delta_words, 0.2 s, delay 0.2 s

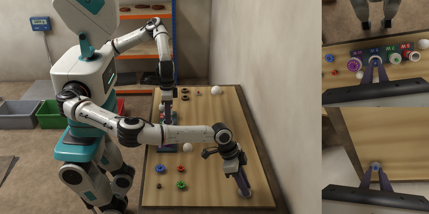R 278 863 785, 39 91 -12, 30 0 95, 25. L 0 792 1151, 0 100 0, 4 0 100, 16. Base. Camera 900, -2 53 85, 100 4 0

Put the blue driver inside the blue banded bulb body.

R right 0 close 16 L right 0 open 36 B500500500
